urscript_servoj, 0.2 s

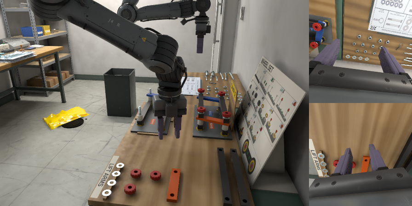R joints -24 41 -15 100 -49 -50 149, 215 -337 889, 0 0 -100, 95 30 0, 41. L joints -24 0 2 125 2 -102 -5, 292 262 1049, 0 0 -100, 0 100 0, 94. Torso joints 696. Base. Camera 298 -998 1267, -17 91 -38, 98 19 -1
servoj([-0.4110, 0.7215, -0.2636, 1.7450, -0.8594, -0.8787, 2.5938]) # right
rq_move(144) # right
servoj([-0.4145, -0.0084, 0.0394, 2.1867, 0.0436, -1.7723, -0.0820]) # left
rq_move(0) # left
set_torso([0.696])
set_base([0.000, 0.000, 0.0000])

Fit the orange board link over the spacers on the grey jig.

servoj([-0.3905, 0.7292, -0.1925, 1.6135, -0.8581, -0.7858, 2.6029]) # right
servoj([-0.4145, -0.0075, 0.0389, 2.1868, 0.0435, -1.7726, -0.0812]) # left
set_base([0.000, 0.000, -0.0001])
